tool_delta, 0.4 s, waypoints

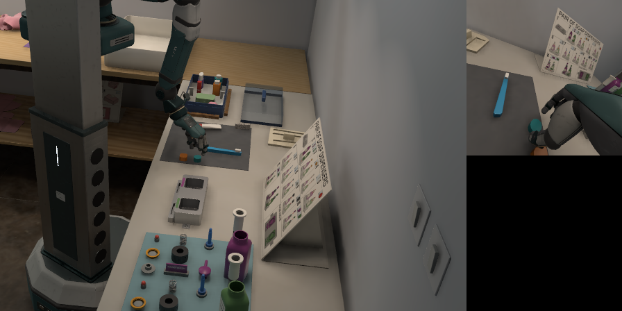R -35 977 1676, 13 98 15, 75 0 -66, 26, tips 15 18 124, 15 75 125, 7 44 74. Base. Camera 1026, 5 51 86, 100 -10 0

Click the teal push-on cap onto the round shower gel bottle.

R495502509500500501501t500500500i500500500m500500499
